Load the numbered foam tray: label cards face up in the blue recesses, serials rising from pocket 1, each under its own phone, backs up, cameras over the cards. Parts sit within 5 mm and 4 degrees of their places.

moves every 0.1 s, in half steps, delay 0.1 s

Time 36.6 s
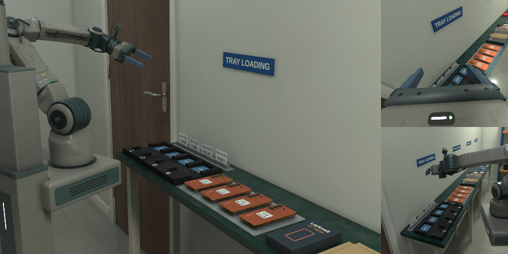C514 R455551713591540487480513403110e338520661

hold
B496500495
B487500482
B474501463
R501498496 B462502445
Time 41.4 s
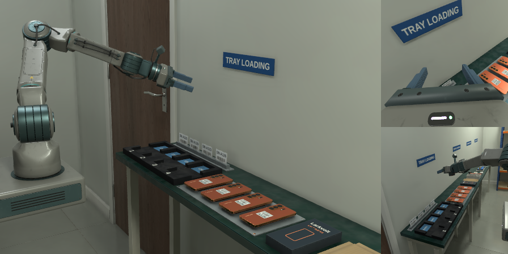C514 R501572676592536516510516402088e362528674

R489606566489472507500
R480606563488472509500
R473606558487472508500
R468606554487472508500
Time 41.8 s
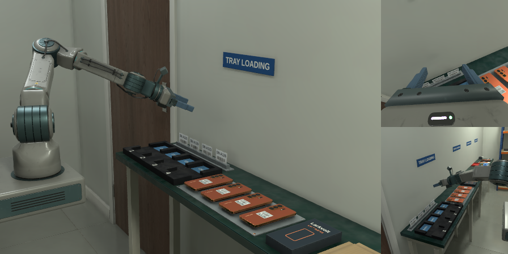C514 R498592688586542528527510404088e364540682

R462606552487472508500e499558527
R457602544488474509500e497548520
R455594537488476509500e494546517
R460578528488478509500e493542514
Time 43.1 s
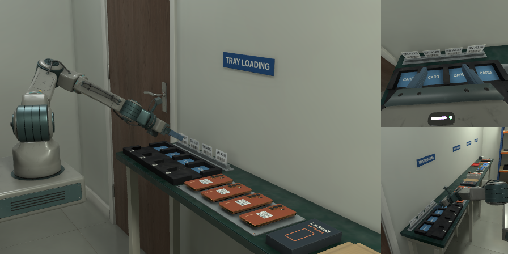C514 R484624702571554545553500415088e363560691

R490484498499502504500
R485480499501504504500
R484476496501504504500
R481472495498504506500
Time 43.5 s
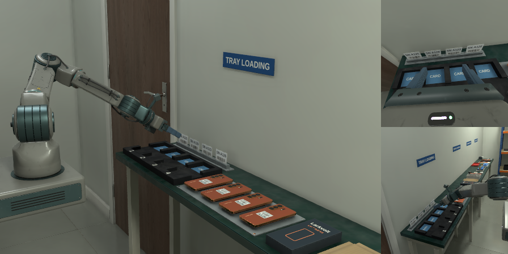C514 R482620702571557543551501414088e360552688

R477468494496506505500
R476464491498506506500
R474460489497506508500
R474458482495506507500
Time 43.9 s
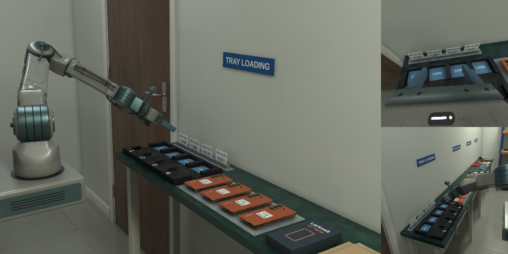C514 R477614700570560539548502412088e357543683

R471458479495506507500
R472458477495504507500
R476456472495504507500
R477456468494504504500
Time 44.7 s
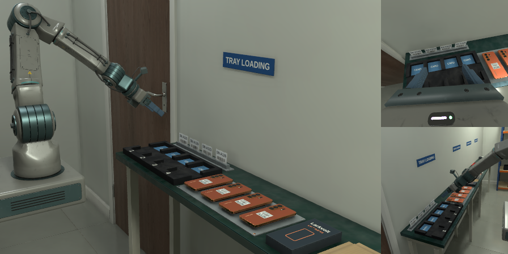C514 R467595688567568531543498410088e358506648

R493470466496500499500
R497472467499498497500e547452400
R500476470499496497500e556458397
R506478472499496496500e562466399
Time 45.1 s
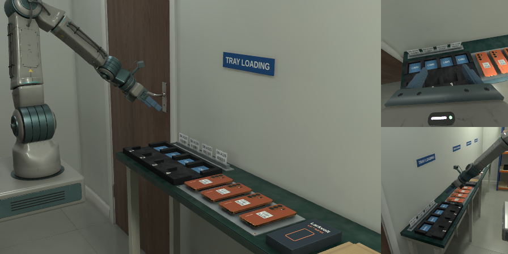C514 R466590682567567530544496410088e364497633

R508484477499496496500e565476409
R508488484502494494500e566486417
R510490489505492493500
R509492493506492494500e566498430
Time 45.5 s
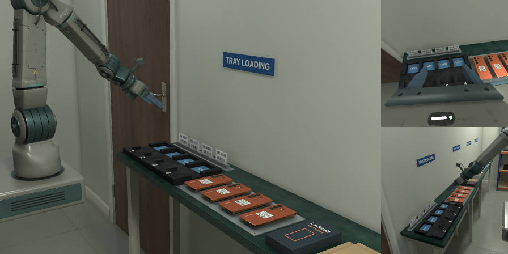C514 R467587677569565533547495412088e377492613

R510494497506494494500e565502436
R508496501506494494500e565508443
R508498503506494494500e563512450
R507498505508496495500e559514455
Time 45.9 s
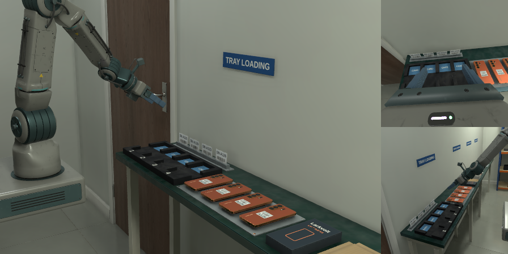C514 R470586677570559540551497414088e394493596

R506498506508496496500e551514463
R504500508508494496500e545514469
R502500505506496496500e539514474
R502500505505496498500
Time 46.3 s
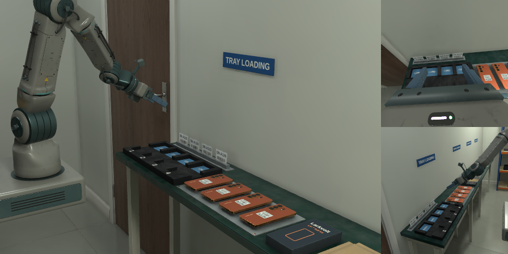C514 R470585678570555545554500416088e404496590

R502500505505498498500
R501500503
hold
R499500502500498500500
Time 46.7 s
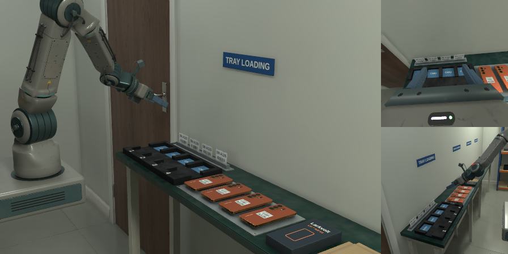C514 R471586679570553547555502416088e407497588

hold
hold
hold
R514516509501500498500
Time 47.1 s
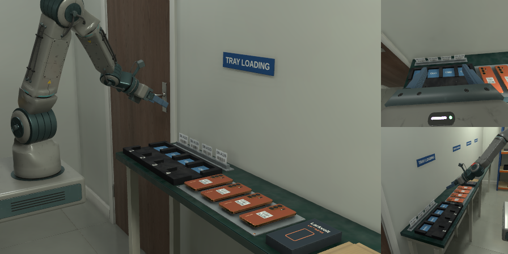C514 R471586679570553548555502417088e408497587

R531534520
R550556533503502499500
R557568537503502497500
R560574541502502494500
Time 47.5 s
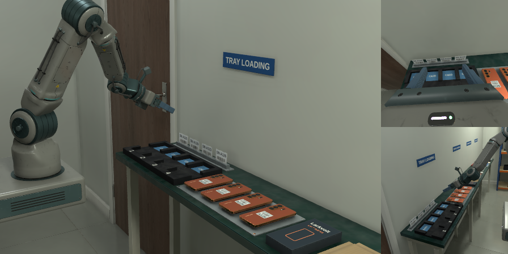C514 R478594684571552548555502416088e422503590

R562574541
R559574542501500496500
R562574541502500494500
R562574539502502494500
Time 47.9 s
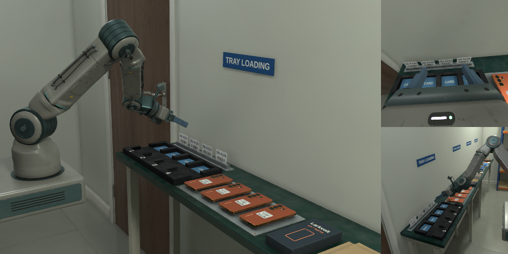C514 R493612694573549548554500416088e450526599

R562574539504502495500
R560572541504500495500
R559568538
R547552530501500496500
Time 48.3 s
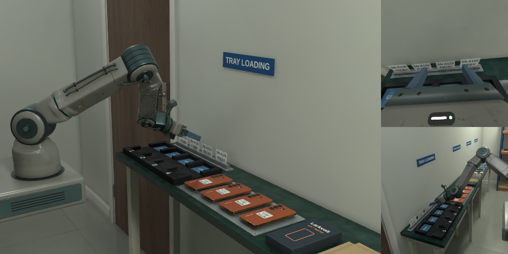C514 R504626701575546548554500416088e459540605

R533536520
R517518511
hold
hold
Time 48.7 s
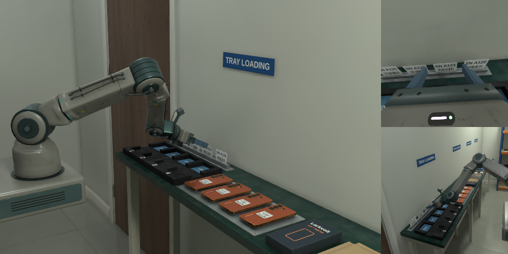C514 R510633705575545548554499416088e464550609

hold
hold
hold
R516512508500502500500
R532526518
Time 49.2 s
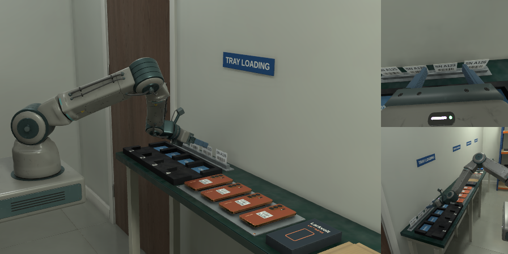C514 R510633705576544548554500416088e464550609

R537532522
R532528518
R519516511
hold
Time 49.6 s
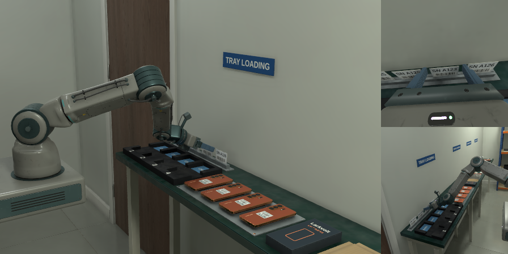C514 R518639709576545547553500415088e466558613

hold
R498498499500500500485
hold
hold
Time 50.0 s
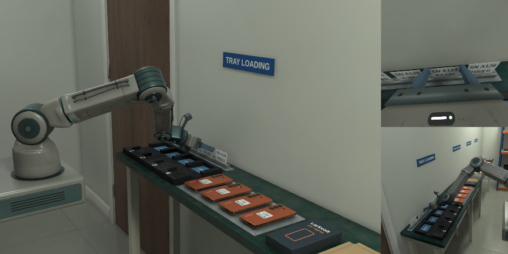C514 R517639709576545547553500415074e466558613

hold
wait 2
R500474500
R497452503499500502500
R480454514491500512500
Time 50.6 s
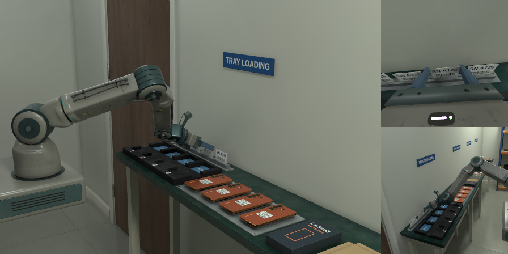C514 R518636709576545547553500415075e466556613

R463476527486500522500
R453490536481500529500
R449500535480500533500
R449504535480500533500e469468551
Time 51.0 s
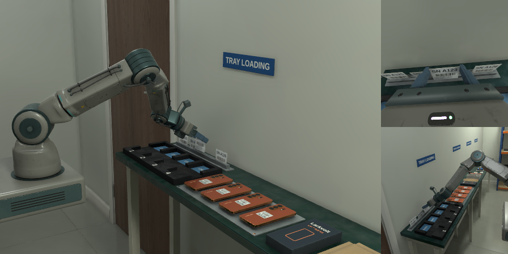C514 R510631715567561542553499415075e460544619

R447506534480502531500e477484547
R447504536480502531500e484498543
R447504536480500533500
R447504534480500533500
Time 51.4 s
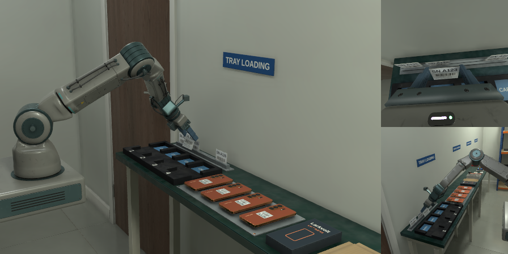C514 R498632724549582530553500415075e454541631

R445504534480500533500
R443504535478500532500
R445502535478500532500
R445500535480500533500
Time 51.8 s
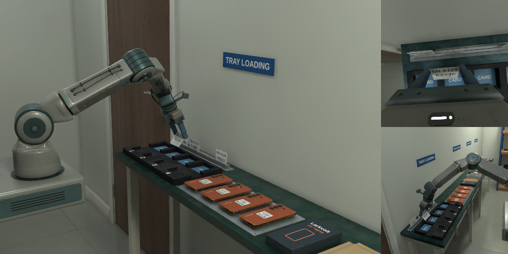C514 R486632731528595516553499415075e454548640

R445500534480500531500
R445504534480500531500
R450510533481500529500
R464524523486500522500
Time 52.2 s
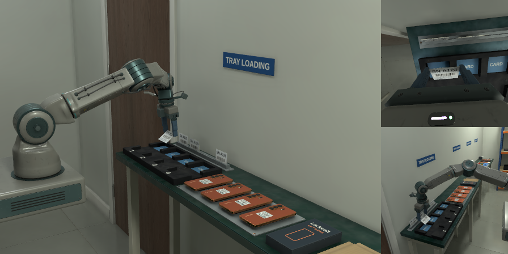C514 R475633738506600503553499415075e450558653

R479534512493500512500
R492526504
hold
R500500500500500500500
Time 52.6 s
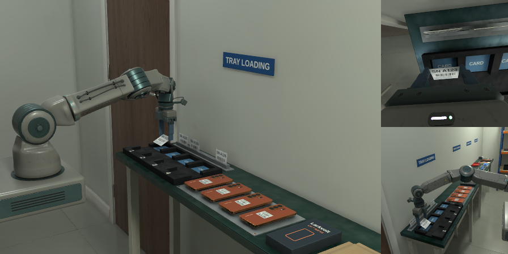C514 R472638740500600500553500415075e449563657

hold
R501502498
R500514500
R500528500
R500534500
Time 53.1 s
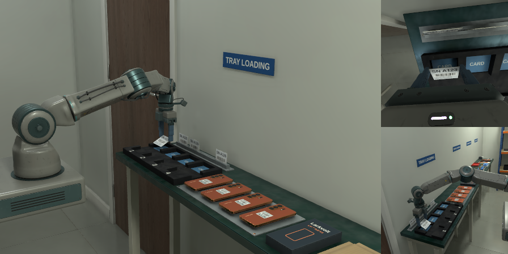C514 R472641740500600499553500415075e450565657

R502530501
R500518500
R500508500500500500507
hold
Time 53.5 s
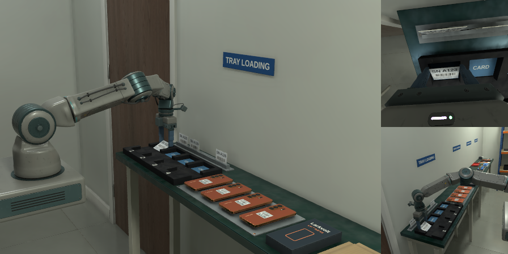C514 R472645740500600499553500415081e450567658

hold
hold
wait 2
R504484501505500493500
R508472503510500484506
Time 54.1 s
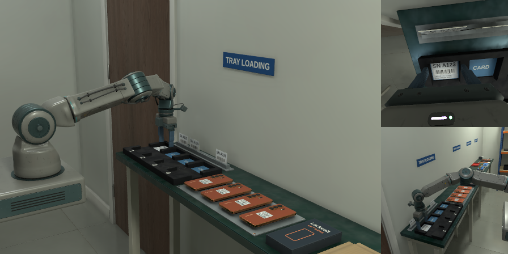C514 R473645740500600500553500415082e450566657

R511472504515500476500
R514482507519500471500
R516488508520500469500
R514488507520500469500e497458480
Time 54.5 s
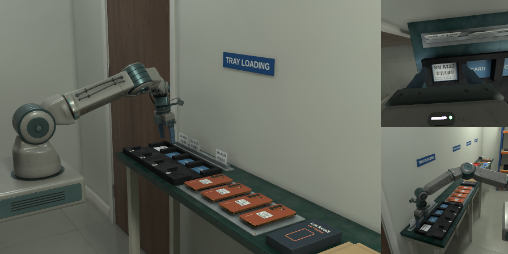C514 R475640741518598511553499415088e450555652

R514490507519500471500
R514492507519500471500
R514492507520500469500
R512490507520500469500
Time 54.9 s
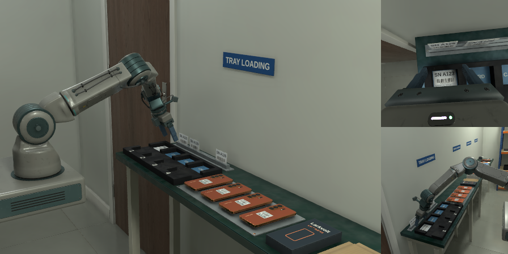C514 R478639743537590522553499415088e449550650

R515490505520500469500
R514490507520500469500
R512490507520500469500
R512490507520500469500
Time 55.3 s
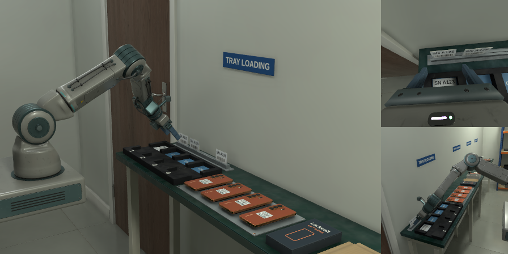C514 R481636744558574536553499415088e444543651

R512490507520500469500
R512490507520500469500
R511488506519500471500
R509490505518500474500
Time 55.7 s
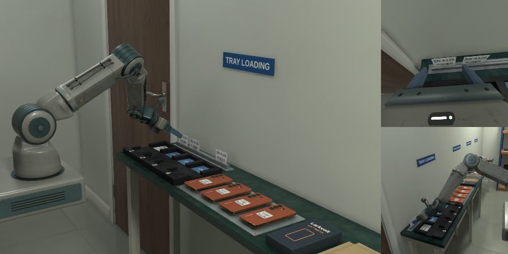C514 R483634746572554545553499415088e443545654

R505492504
R502498501504500495500
hold
hold
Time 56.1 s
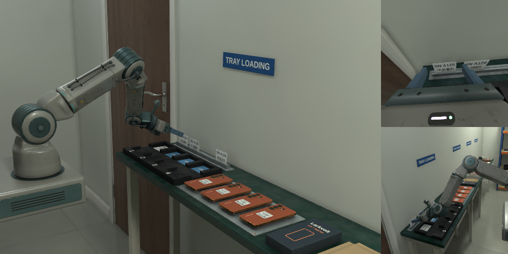C514 R484633746576544548553500415088e443546655

R517512511
R531524520
R538530524
R532524522
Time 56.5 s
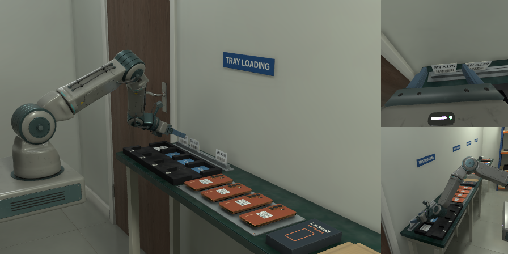C514 R489637749576544548553500415088e445552657

R519514513
hold
hold
R500498500498500499485
